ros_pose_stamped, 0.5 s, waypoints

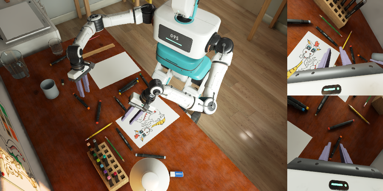R 589 -279 84, 15 17 -97, 97 16 18, 36. L 584 24 86, 46 -31 -83, 41 -76 51, 36. Base. Camera 1034 441 1133, -48 -34 -81, -60 80 2
right_pose: {position: {x: 0.5887, y: -0.2791, z: 0.0840}, orientation: {x: 0.639, y: 0.760, z: 0.116, w: 0.004}}
right_gripper: {position: 0.0358}
left_pose: {position: {x: 0.5843, y: 0.0239, z: 0.0857}, orientation: {x: 0.918, y: 0.267, z: 0.188, w: 0.223}}
left_gripper: {position: 0.0364}
base: {forward: 0.0000, left: 0.0000, turn_left: 0.000}

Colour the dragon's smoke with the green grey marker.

left_pose: {position: {x: 0.5318, y: -0.0532, z: 0.0712}, orientation: {x: 0.867, y: 0.467, z: -0.018, w: 0.174}}
base: {forward: -0.0001, left: 0.0000, turn_left: 0.000}
